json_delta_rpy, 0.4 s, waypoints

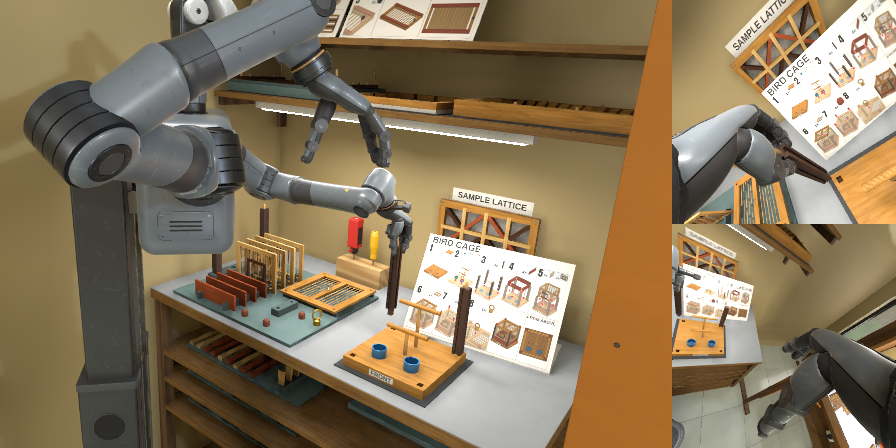R 301 -241 1440, 0 0 -100, 100 0 0, 96, tips 17 -13 122, 29 106 123, 6 107 125, -18 107 121. L 595 263 1094, -1 0 -100, -77 -64 1, 16, tips 16 -30 123, 25 -63 124, 6 -62 124, -13 -42 57. Camera 94 -1093 1588, 22 93 -29, 98 -21 6

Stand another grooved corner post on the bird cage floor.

{"right": {"position": {"x": 0.1, "y": 0.2, "z": 0.2}, "rotation": {"roll": 0.0, "pitch": 0.0, "yaw": -0.1}, "thumb": {"thumb_x": 0.0, "thumb_y": 0.1, "thumb_z": 0.0}, "index": {"index_x": 0.0, "index_y": -0.1, "index_z": 0.0}, "middle": {"middle_x": 0.0, "middle_y": -0.1, "middle_z": 0.0}, "ring": {"ring_x": 0.0, "ring_y": -0.1, "ring_z": 0.0}}, "left": {"position": {"x": 3.6, "y": -25.6, "z": -21.0}, "rotation": {"roll": -0.2, "pitch": -0.1, "yaw": -3.4}, "grip": 0.01, "thumb": {"thumb_x": 4.4, "thumb_y": -31.2, "thumb_z": -12.8}, "index": {"index_x": -0.9, "index_y": 14.8, "index_z": -5.0}, "middle": {"middle_x": 0.0, "middle_y": 14.9, "middle_z": -6.6}, "ring": {"ring_x": 0.2, "ring_y": 0.8, "ring_z": 0.5}}}
